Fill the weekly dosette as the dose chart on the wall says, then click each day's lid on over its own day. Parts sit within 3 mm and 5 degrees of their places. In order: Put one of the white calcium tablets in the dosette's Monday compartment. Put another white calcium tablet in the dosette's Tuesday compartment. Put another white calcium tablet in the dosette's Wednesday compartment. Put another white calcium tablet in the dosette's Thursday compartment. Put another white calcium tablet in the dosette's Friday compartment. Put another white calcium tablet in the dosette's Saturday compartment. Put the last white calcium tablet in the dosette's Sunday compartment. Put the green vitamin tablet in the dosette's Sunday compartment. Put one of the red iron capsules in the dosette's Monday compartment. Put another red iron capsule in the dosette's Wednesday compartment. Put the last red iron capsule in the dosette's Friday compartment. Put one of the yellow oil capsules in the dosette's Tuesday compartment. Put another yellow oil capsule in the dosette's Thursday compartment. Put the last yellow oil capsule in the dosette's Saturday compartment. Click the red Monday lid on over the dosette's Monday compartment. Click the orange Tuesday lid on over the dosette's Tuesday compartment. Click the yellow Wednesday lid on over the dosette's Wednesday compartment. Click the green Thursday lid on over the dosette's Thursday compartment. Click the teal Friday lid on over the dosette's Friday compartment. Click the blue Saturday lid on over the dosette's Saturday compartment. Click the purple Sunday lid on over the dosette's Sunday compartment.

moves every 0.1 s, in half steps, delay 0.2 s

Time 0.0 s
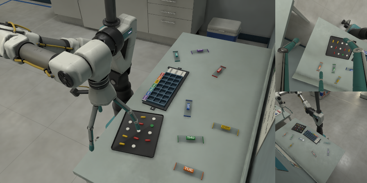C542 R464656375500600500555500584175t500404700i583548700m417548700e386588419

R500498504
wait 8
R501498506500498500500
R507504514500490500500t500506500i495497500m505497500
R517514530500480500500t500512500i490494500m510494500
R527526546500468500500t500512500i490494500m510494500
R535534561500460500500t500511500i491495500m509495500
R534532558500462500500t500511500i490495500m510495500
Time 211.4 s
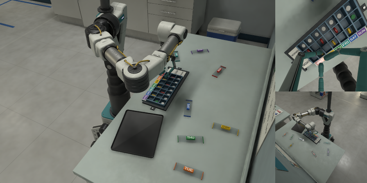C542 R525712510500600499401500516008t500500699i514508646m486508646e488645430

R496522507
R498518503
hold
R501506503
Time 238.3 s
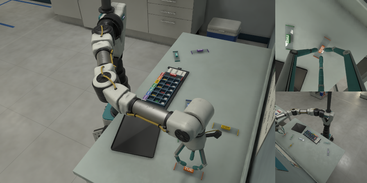C542 R536708367500600501458501409029t500479699i518511699m482510699e461642417

R500502504500500500500
hold
hold
hold
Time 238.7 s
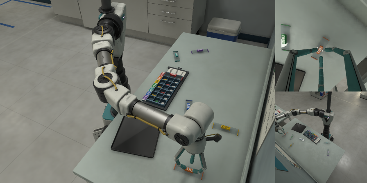C542 R536710366500600500458500409029t500479699i518511699m482510699e461643417

R498496503
hold
R498494503
R497494505
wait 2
R498496503
hold
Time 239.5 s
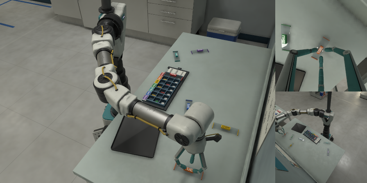C542 R536710366500600500458500409029t500479699i518511699m482510699e461643417

hold
R495508504
R491518506
R490532505
R492536505t500502500i498499500m501499500
R495534504t500503499i496498499m503498499
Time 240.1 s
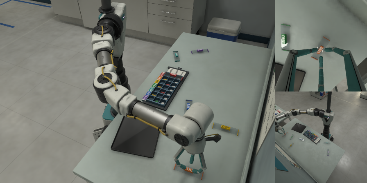C542 R536711366500600500458500409029t500479699i518511699m482510699e461643417

R498524503t500504499i495497499m505497499
R498514503t500501500i500499500m500500501
Rt500503500i497498500m503499500
Rt500499501i502501501m498501501
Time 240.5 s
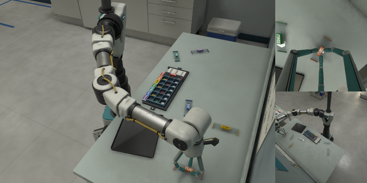C542 R535717366500600500458500409022t500482699i515509698m485508698e460645417

Ri500500501m501499501
Ri501501501m503498501
hold
Rm505497500
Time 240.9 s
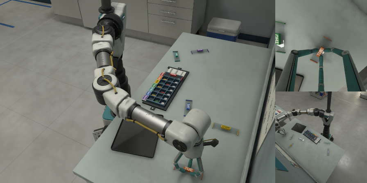C542 R535718366500600500458500409022t500482700i515509699m485508700e460645417

Rm505497500
Rm506497500
Rt500503499i497498499m503498499
Rt500506498i494496498m504497497
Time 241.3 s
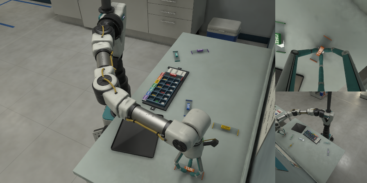C542 R535718366500600500458500409019t500481700i515509700m491506700e460645417

R498496503
R498486503t500505499m503496498
R498472506m503495499
R498458525t500504499
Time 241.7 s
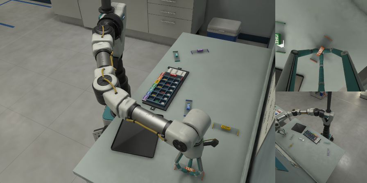C542 R535718366500600500458500409014t500483699i511507699m492506699e460645417

R496446550
R496436583
R494430608
R495434625500502500500
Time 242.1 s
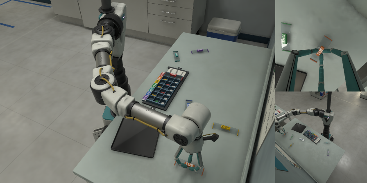C542 R535712370500600500458500409014t500483699i511507699m492506699e458644416

R494444634m502494498
R495462637
R493478636502502501500
R492490638502502501500
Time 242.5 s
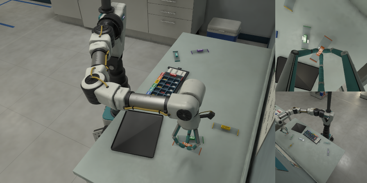C542 R535702391501600499457500410014t500482699i511507698m492505699e449642416

R492494638502504501500i500498500
R495496637
R495498637
R495498637502502501500e506494499
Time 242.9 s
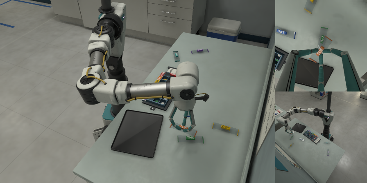C542 R534701412500600499456499410014t500482699i511507699m491505699e446642416

R493498636
R493496636
R495496637502502501500i499497499m502496499
R495498637
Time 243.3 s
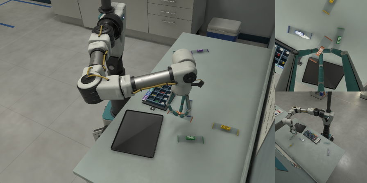C542 R533701433500600499455499411014t500482699i511507699m491505699e447642416

R495498637
R493498636501502498500
R493498636501504498500
R493498636
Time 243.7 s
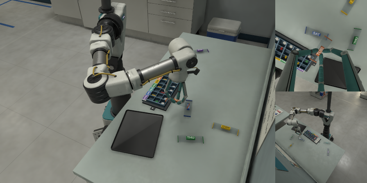C542 R533701451500600499455499411014t500482699i511506698m491505699e452642416

R495498637
R495498637502502501500e581498514
R493498636e592494524
R493498636502502501500
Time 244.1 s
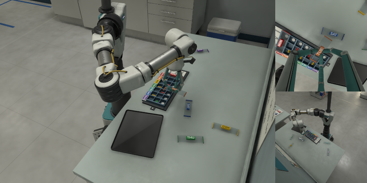C542 R533701472501600499453500412014t500482699i511506698m491505699e463642417

R494498634
R494498627500502500500
R494498613500502500500
R495500589
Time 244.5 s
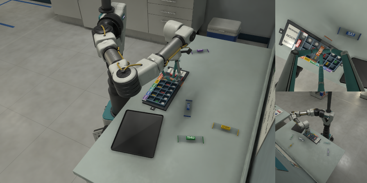C542 R532701492500600500452500412014t500482699i511506698m491505699e479642421

R495506563
R497512538
R497516519
R499514509
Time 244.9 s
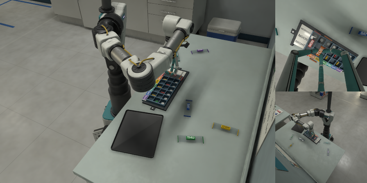C542 R532702506500600499452499413014t500482699i511506698m491505699e493642427

hold
hold
hold
hold
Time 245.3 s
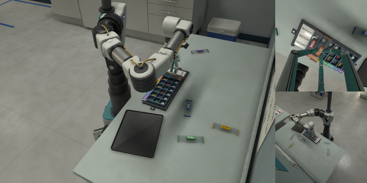C542 R532704507500600500452500413014t500482699i511506698m491505699e494643428

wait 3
R498498503500502500500
hold
R499498502
hold
hold
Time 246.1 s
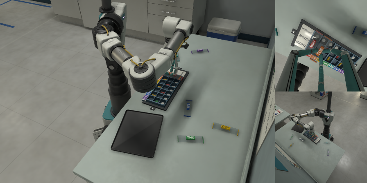C542 R532704507500600500451500413014t500482699i511506698m491505699e494643428

R495514504498494496500
R493528507495490492500e493504496
R492538509494490491500
R494536506494494491500
R497528505
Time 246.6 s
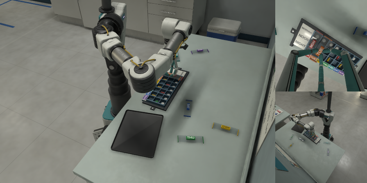C542 R531707507502600499453500412014t500482699i511506698m491505699e494644428

R498520503
R499512502
R499506502
R502502501
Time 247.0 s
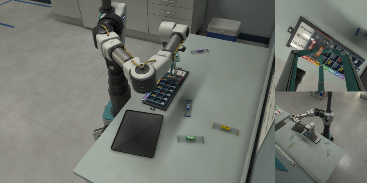C542 R531712508505600497455499411014t500482699i511506698m491505699e495645428

R506502499501500503500
R506502499503500507500
R506506499506500509500
R503508499506500509500
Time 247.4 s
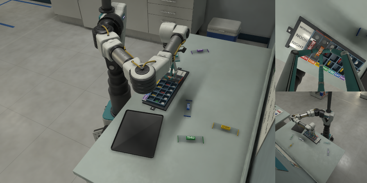C542 R532713507504600497455499411014t500482699i511506698m491505699e495645428

R500510500505500508500
R499514502
R499520502
R499524502
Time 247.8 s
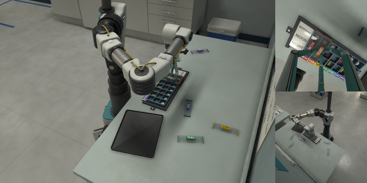C542 R532714507500600500455500411014t500482699i511506698m492505699e494646428

R499526502i498499500m505497499
hold
hold
hold
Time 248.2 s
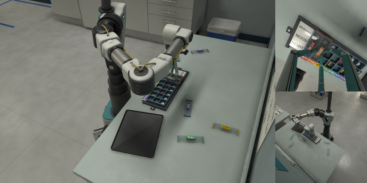C542 R532714507500600501455500411014t500483698i511507698m492506698e493647428

R497512501t500502500i499499500m502498500
R497500501t500499500i500500501m500500501
R497496501i501501500m499501500
R497492501t500498500i502501500m498501500
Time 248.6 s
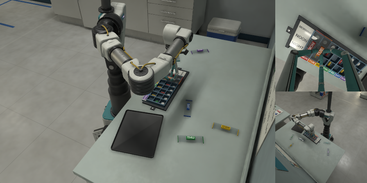C542 R532714507499600501455500411014t500483698i511507698m492506698e493647428

R498484503t500498500i503502500m497502500
R500472500t500498500i503501500
R511458483
R525450461i503502500m496502500
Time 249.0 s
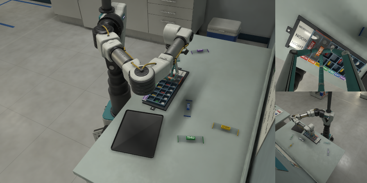C542 R532713507499600500455500411020t500480698i513508698m489507698e494647428

R543454430t500500501i503502501m494503501
R558462406i503502501
R568476391i502501501m496502501
R570486384e450492477
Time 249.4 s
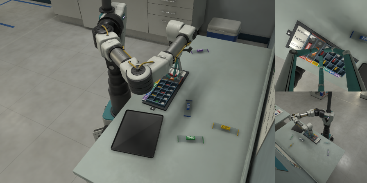C542 R536706500499600500455500411026t500479699i516510699m484510699e491644427

R573494383m499500500
R574496381i501500500
R574498381498498499500
R575498380
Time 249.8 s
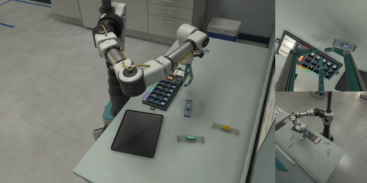C542 R547704482499600501455500411029t500479699i518511699m482511699e484643423

R573498380
R573498380
R573498380
R574498381499498497500
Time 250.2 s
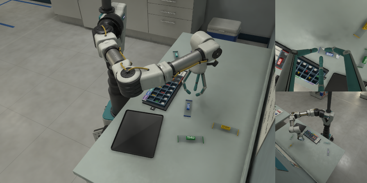C542 R559704463498600501456500410029t500479699i518511699m482511699e482643422

R573498383
R574496381
R573496383
R572496385
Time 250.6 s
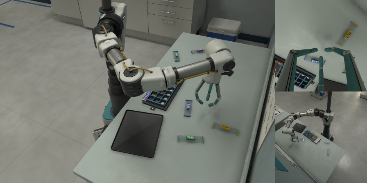C542 R571704445499600501456500410029t500479699i518511699m482511699e485643423

R568498391497500498500
R558500402
R546510425
R533522445
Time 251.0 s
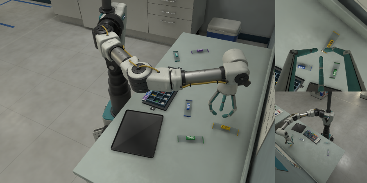C542 R582704426499600501457501410029t500479699i518511699m482511699e492642427

R520528470
R507528485
R502518497
hold
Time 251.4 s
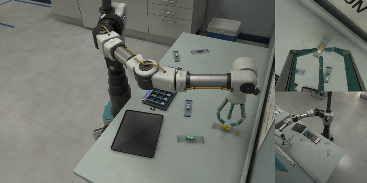C542 R588708418499600501457500410029t500479699i518511699m482511699e499642431

hold
R498498503
hold
hold
hold
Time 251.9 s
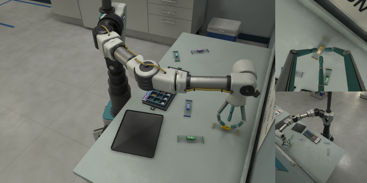C542 R588710417500600500457500410029t500479699i518511699m482511699e499643431

R492508505
R488520504
R488534504
R491540503t500502500i498499500m502499500
R495534504t500503499i496498499m504498499
R498524503t500504499i495497499m505497499
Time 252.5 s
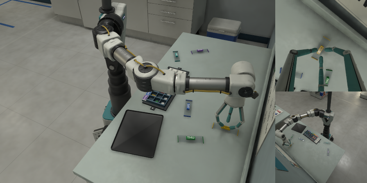C542 R587712417500600500457500410029t500479699i518511699m482511699e498644430

R498512503t500501500i499500500m501500500
Rt500503499i497498499m503498499
Rt500498501i502501501m498501501
Rt500501501i500500501m500499501
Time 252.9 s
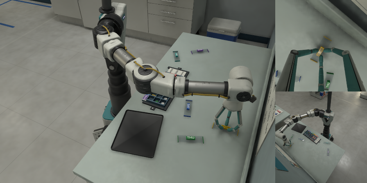C542 R586717417500600500457500410021t500482699i514508698m486508699e497647430

Rt500498501i498499501m502498501
Ri497498500m504498500
Ri496497500m505498500
Ri496497500m505498500
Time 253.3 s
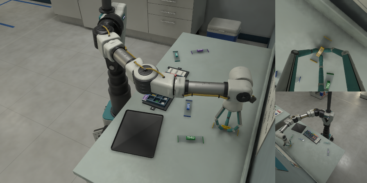C542 R586718417500600500457500410020t500482700i513508699m487508700e497647430

Ri496498500m504497500
Ri496497500m504497500
Ri496497500m505497500
Ri496497500m500499500
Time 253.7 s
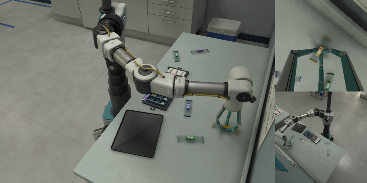C542 R586718417500600500457500410014t500480700i509505700m492505700e497647430

R498498503t500503499i497498499m503498499
R498496503t500506498i496497497m505496497
R498488503m506496497
R497474505t500506499
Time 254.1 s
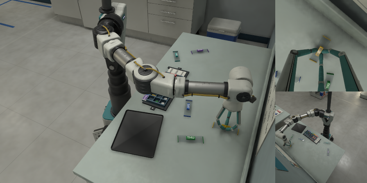C542 R586718417500600500457500410011t500480700i506504700m493504700e497647430

R484458521t500505499i496497499e488482492
R470446540m503496499e470478483
R449438567501502498500
R433432590
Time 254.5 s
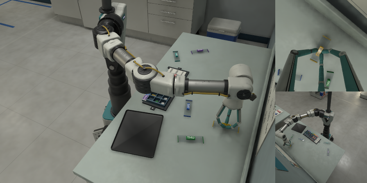C542 R586714418500600500457500410010t500481699i506504699m495504699e497646430

R424436603i497496499m504495498
R417442611502502501500
R417460613
R416478612501504503500
